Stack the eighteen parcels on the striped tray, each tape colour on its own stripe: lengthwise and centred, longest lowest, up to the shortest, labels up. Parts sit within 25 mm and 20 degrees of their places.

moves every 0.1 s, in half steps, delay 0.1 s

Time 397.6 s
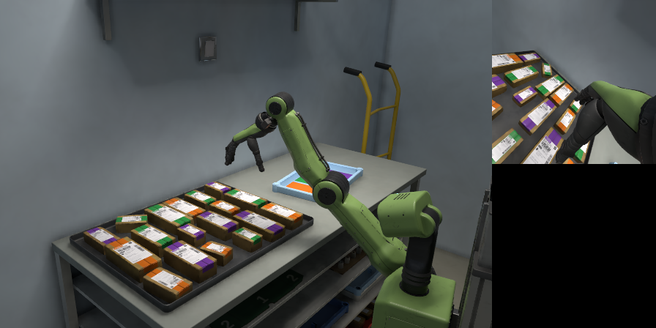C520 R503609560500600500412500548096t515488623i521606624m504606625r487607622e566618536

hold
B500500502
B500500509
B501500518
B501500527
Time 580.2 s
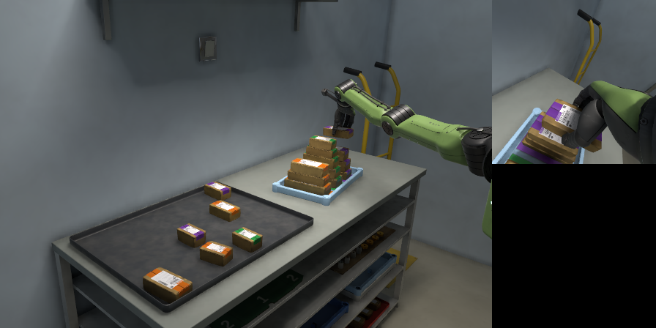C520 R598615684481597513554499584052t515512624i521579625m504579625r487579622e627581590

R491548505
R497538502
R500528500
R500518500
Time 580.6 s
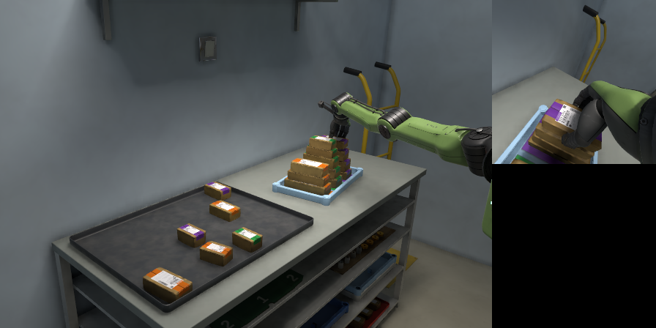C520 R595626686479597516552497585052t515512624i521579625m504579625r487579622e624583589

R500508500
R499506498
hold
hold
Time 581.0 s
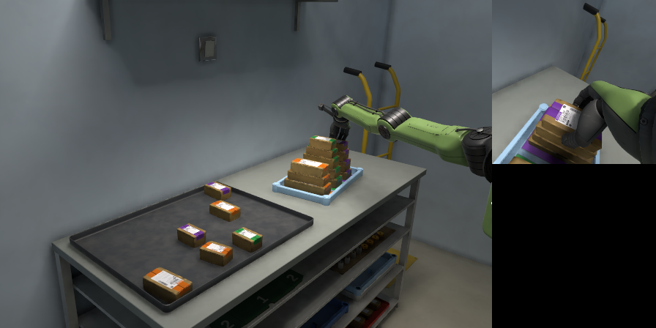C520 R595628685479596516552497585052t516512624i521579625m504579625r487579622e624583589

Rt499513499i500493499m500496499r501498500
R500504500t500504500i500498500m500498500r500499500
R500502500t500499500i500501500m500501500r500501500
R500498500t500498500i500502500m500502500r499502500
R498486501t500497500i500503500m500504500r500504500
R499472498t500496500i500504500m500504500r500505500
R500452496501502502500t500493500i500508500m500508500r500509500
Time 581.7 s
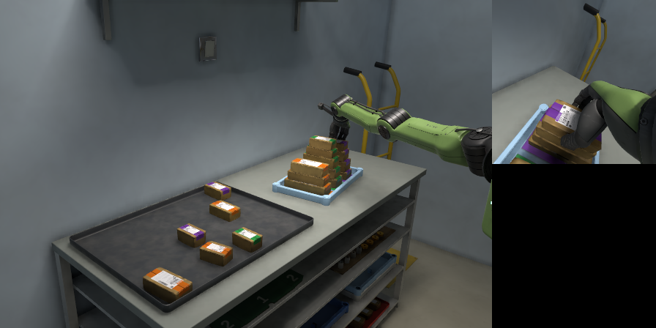C520 R595626686479597516552497585059t516509624i521582625m504582625r487582622e624583589

R498438492501504502500t499495500r500507500
R494436476498510501500t499498500
R487442457495518498500
R483456441492524498500r501501500
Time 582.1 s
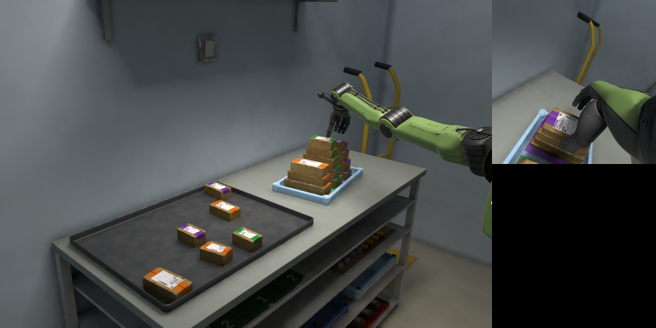C520 R594614682480597516557498582071t515504624i521589625m504589625r487590622e626582590

R482470435492526498500
R485480435494526497500
R488486438494524497500
R491490443494520497500
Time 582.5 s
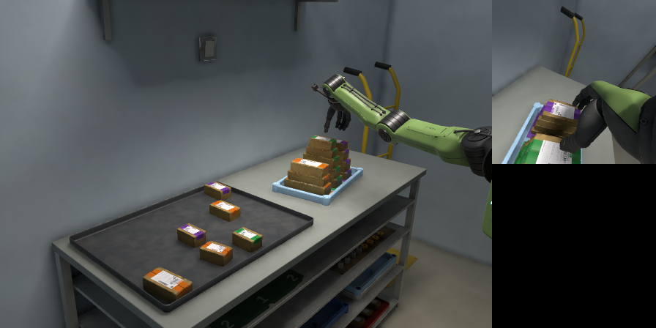C520 R590607669484598515571501570071t515504624i521589625m504589625r488590622e624585589

R494492453495516498500
R497494465495510498500
R498496476497506499500
R499498487499504498500
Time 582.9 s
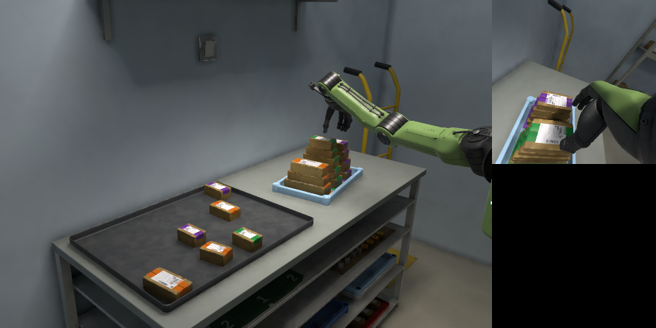C520 R589606661487598514578502563071t515504624i521589625m504589625r488590622e623587588

hold
hold
hold
B502500501
B510500503
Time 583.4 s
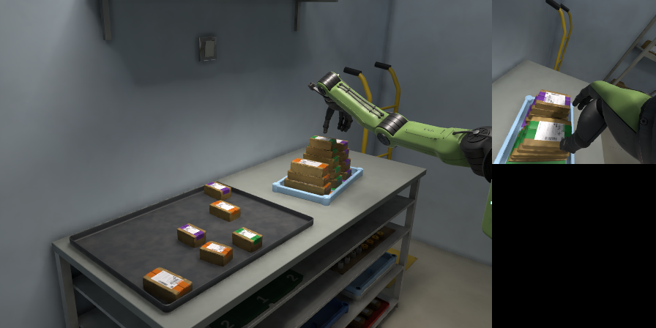C520 R589606659488598513579501561071t515504624i521589625m504589625r488590622e623587588

R497500499 B521500505
R492502498500500500500 B533500504
B543499501
B552499503
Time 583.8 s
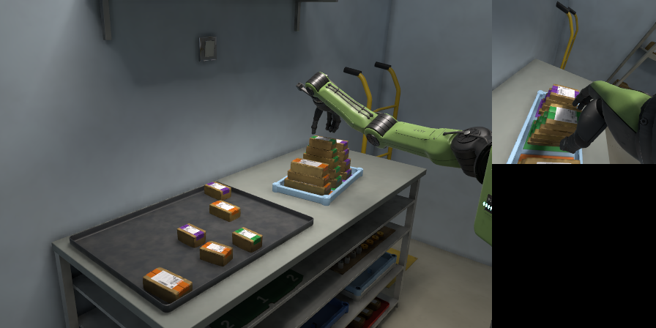C520 R574606654487598513576502565071t515504624i521590625m504589625r488590622e610587584

B558499508
B564499512
B567499514
B568499516
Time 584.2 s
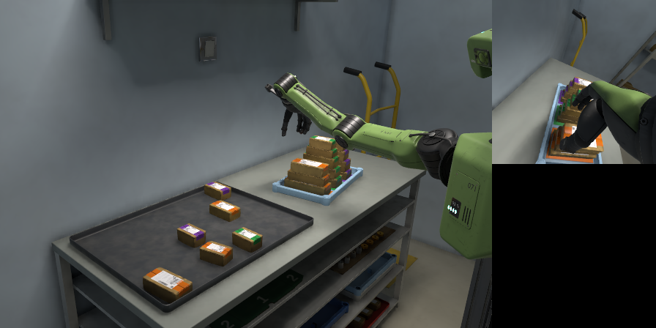C520 R548606647486598512574502567071t515504624i521590625m504589625r488590622e582587577

B566499518
B563499518
B559499518
B552499517
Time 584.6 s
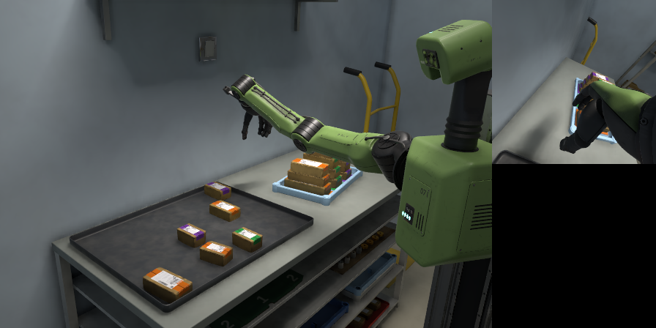C520 R506606634486598511570502571071t515504624i521590625m504589625r488590622e549587567

B543499515
B533499513
B523498510
B511498506
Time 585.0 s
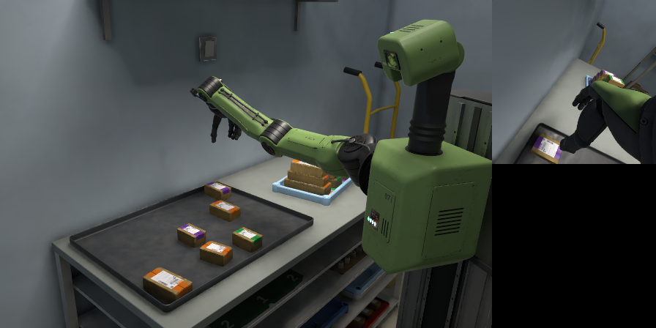C520 R481606624486598511568502574071t515504624i521590625m504589625r488590622e526587559

hold
R504498500
hold
hold
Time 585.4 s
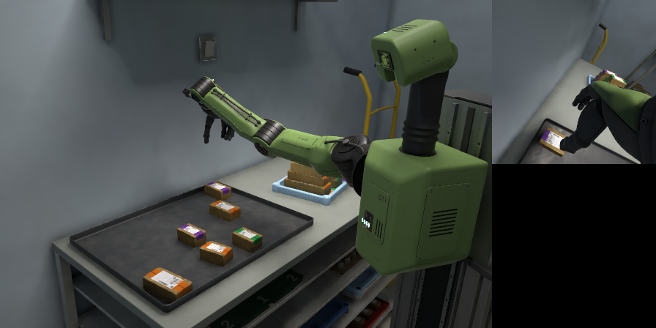C520 R477606622485598511567502575071t515504624i521590625m504589625r488590622e523587558

R498522501498502497500 B500500500
R499548503496502493500
R498572505495502491500
R498586505495502491500
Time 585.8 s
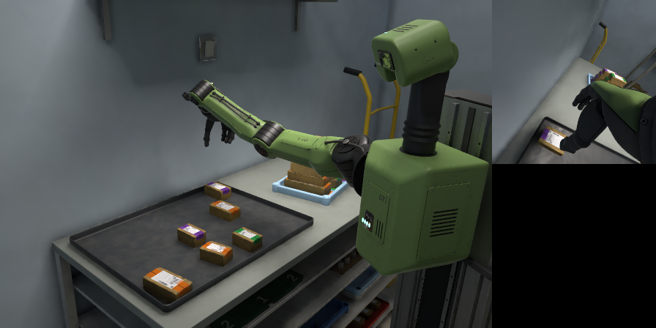C520 R477611622488599509567501574071t515504624i521590625m504589625r488590622e522588557

R498592505495502491500
R500592504497502495500
R500586504498502497500
R502580503
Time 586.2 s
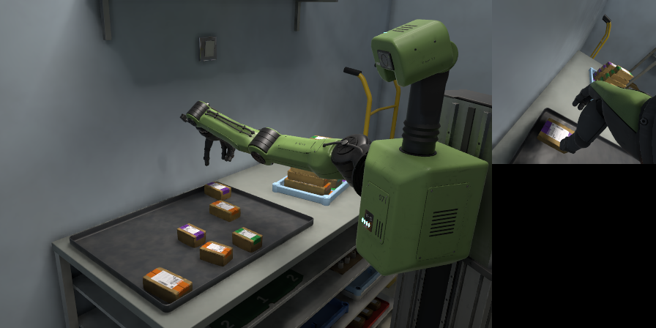C520 R476627623493600506568500573071t515504624i521590625m504589625r488590622e519593554

R501572502499500498500
R500564500500500500500
R500556500
R502548499
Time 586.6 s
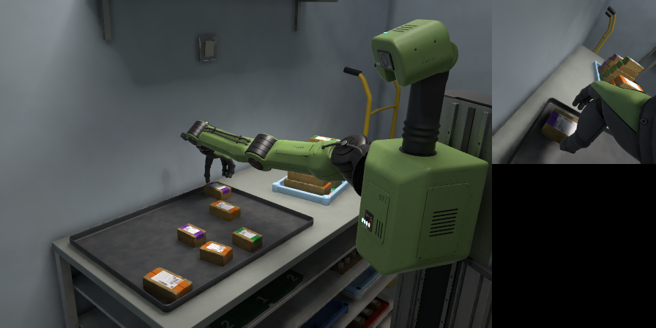C520 R477646623495600505569500572071t515504624i521590625m504589625r488590622e517596552

R502538499501500502500
R499530498
R499522498
R500516500
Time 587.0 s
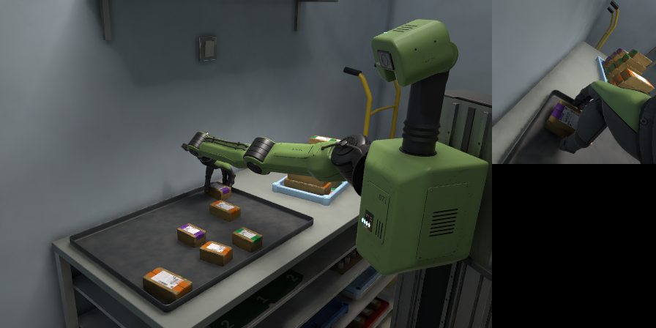C520 R477655623494600505569500572071t515504624i521590625m504589625r488590622e516598550

hold
R500502500
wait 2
Rt500505500i500495500m500495500r500495500
hold
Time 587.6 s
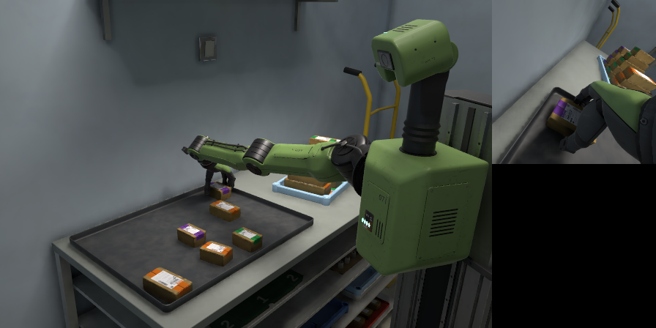C520 R477657623494600506569500573071t515504624i521590625m504589625r488590622e515599550

Ri500495500m500495500r500495500
Rt500504500i500495500m500495500r500495500
Rt500504500i500495500m500495500r500495500
Rt500504500i500495500m500495500r500495500
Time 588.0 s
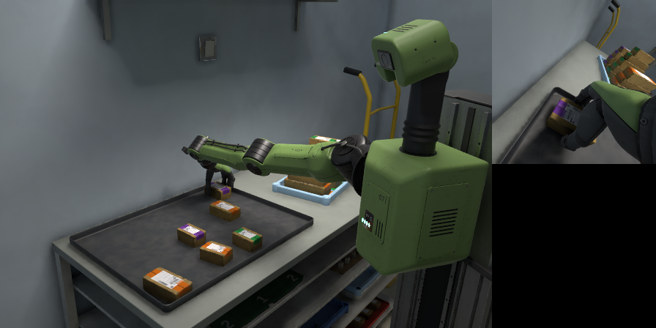C520 R477657623494600506569500573061t515509624i521584625m504584625r488585622e515599550

Rt500504500i500495500m500495500r500495500
Rt500504500i500495500m500495500r500495500
Rt500499500i500499500m500499500r500494500
Rt500506500i500498500
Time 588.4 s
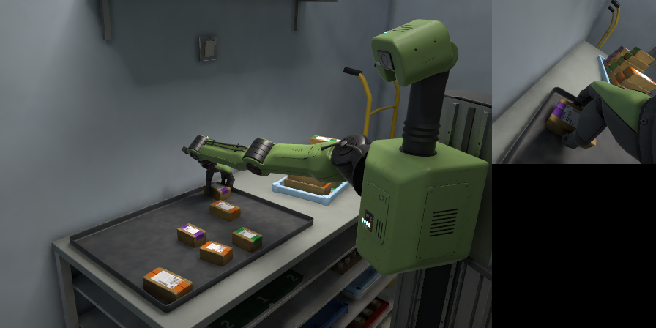C520 R477657623494600506569500573052t515512625i521578626m504578626r488578622e515599550

Rt500513499i500495499m500498499r500499500
Rt501518498i500492499m500496499r500497499
R500492500
R500476500t500517498i500490499m500494499
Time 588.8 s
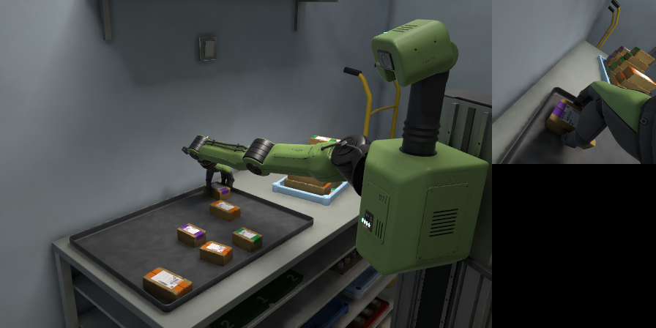C520 R477657623494600506569500573050t515513625i521578625m504578625r488577622e515599550

R502456503499500498500
R506438510499498498500
R512424521499494498500
R520414532499488498500
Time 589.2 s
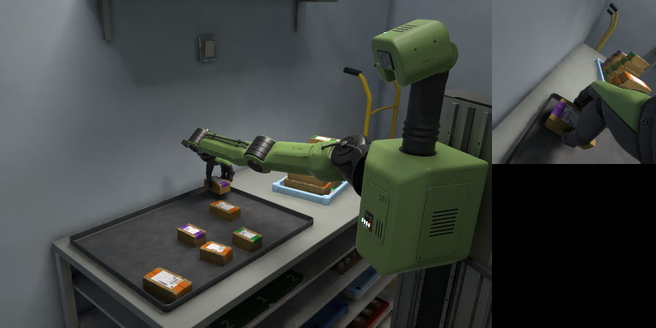C520 R477649624495600505568500573048t516513625i521577625m504577625r487576621e517597551

R525410541499484498500
R528410546500482500500
R530412545501480502500
R529412543502480503500
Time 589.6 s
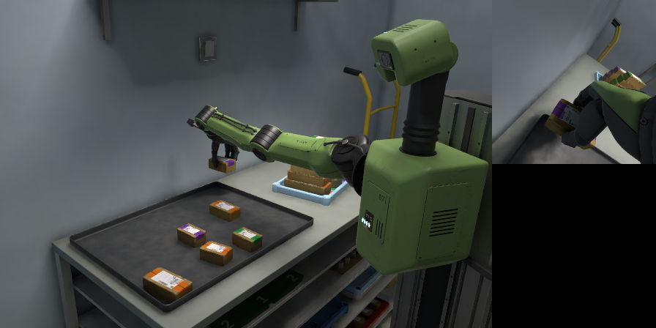C520 R481632631495600504562500579048t516513625i521577626m504577625r487576621e521589557

R525416541505480504500
R523424537506480503500
R519434530506482503500
R515444523505486504500
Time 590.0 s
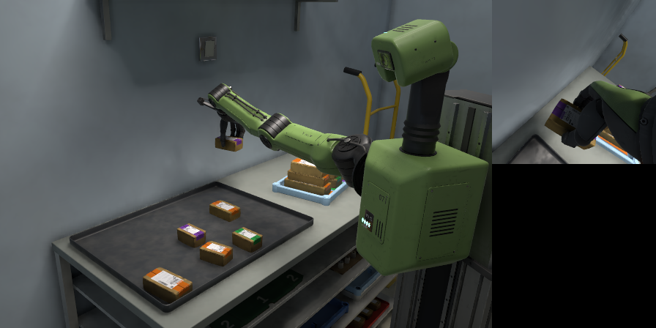C520 R488613641492600505548499588048t516513625i521577626m504577625r487576621e527582561

R512456518505488504500
R510468513504492503500
R504480507503496501500
R502492503503498501500
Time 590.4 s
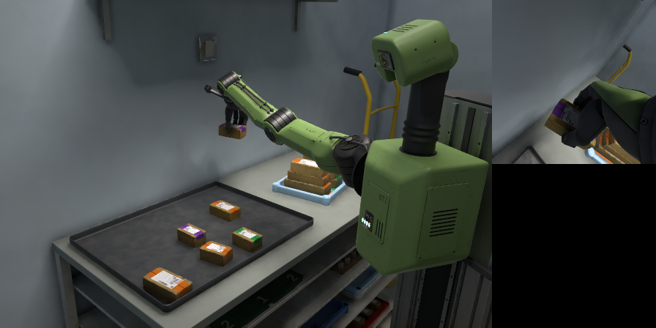C520 R491603645489599508540497592048t516513625i521577626m504577625r487576621e530579563

hold
Rt499517497
hold
B497500501
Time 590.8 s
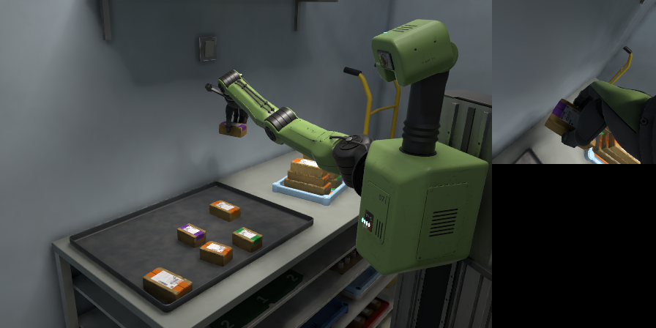C520 R491602646489599509539497592048t516513625i521577626m504577625r487576621e531578563

B487500503
R502498499 B472500506
B458500508
B448500509
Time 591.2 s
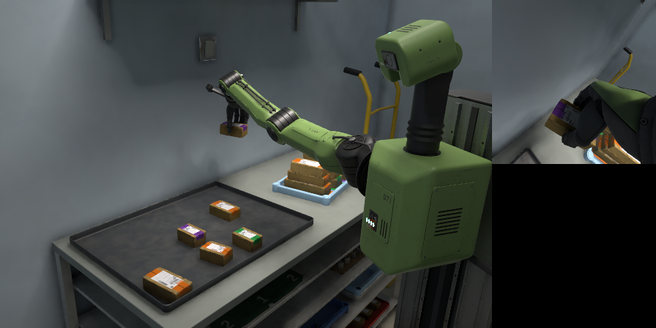C520 R492602646489599509538496592048t515513624i521577626m504577625r487576621e535578564

B442500511
B439499513
R499500498 B440499514
B445499511
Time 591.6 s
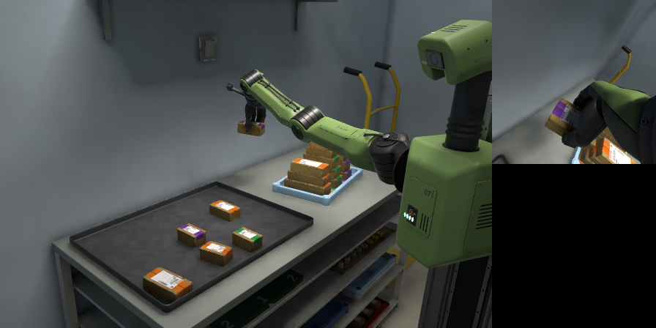C520 R508602650488599508536496593048t515513624i521577626m504577625r487576621e554578569

B454500508
B466500507
B480500505
B490500500
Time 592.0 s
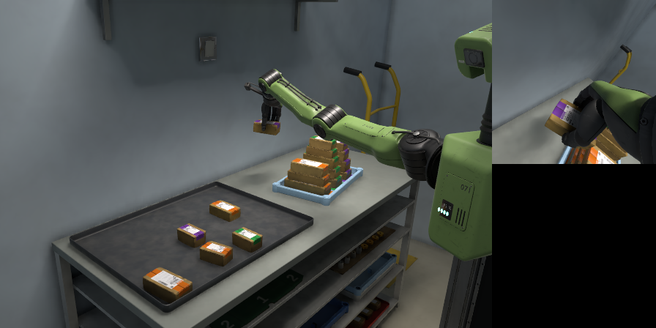C520 R523602655488599508533497594048t515513624i521577626m504577625r487576621e569578574

B487500485
B473501467
R513498507 B458502449
R521496509 B450503441
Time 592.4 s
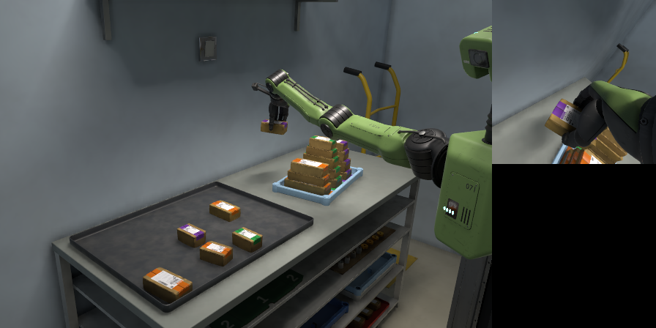C520 R535603661489599509536496593048t515513624i521577626m504577625r487576621e580578580

B450503442
B459502453
R492498493500500500500 B474501471
R490500494
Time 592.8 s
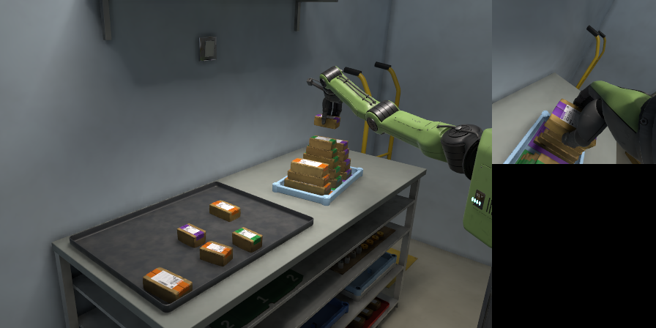C520 R591602684489599510551497586048t515513624i521577626m504577625r487576621e619578596

R485500494
hold
hold
R507498501500500500500
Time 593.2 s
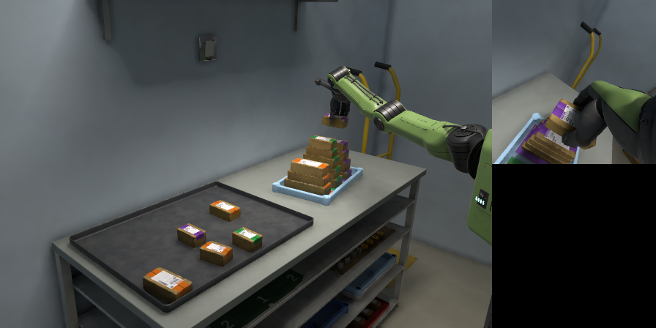C520 R595602685490599510552497585048t515513624i521577626m504577625r487576621e623578597

R504498500
hold
hold
hold
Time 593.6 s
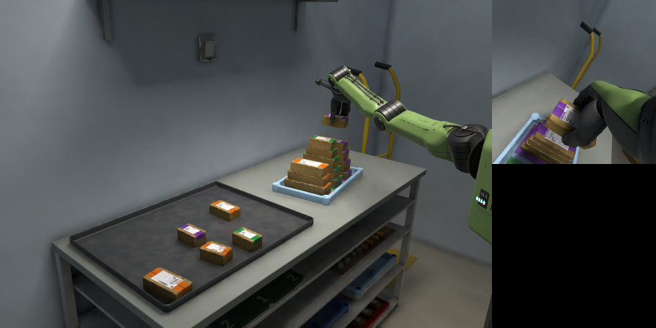C520 R596602685490599510552497585048t515513624i521577626m504577625r487576621e623578597

R501520502499500498500
R499542503496500497500
R497554502495500496500
R497554502495500496500
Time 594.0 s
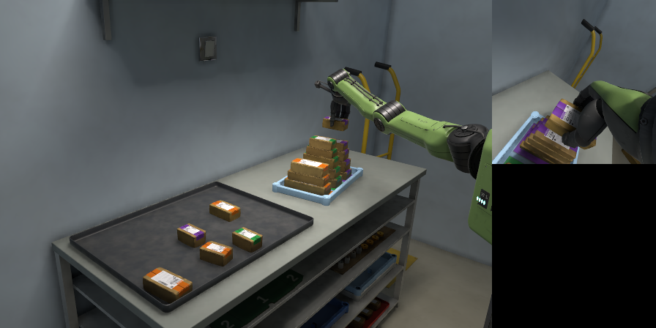C520 R596607685491599509552497585048t515513624i521577626m504577625r487576621e622579597

R498548501
R498540501497500499500
R500528500
R499518498
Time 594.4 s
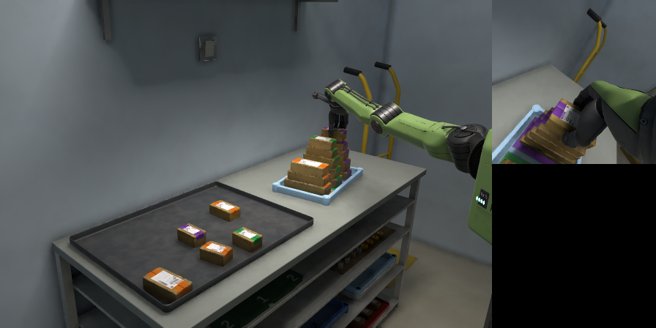C520 R595617686493600506552499585048t515513624i521577626m504577625r487576621e620580596

R499508498
hold
hold
Rt500508499i500495499m500498499r500499500
R500502500t501500500i500500501m500499500r500500501
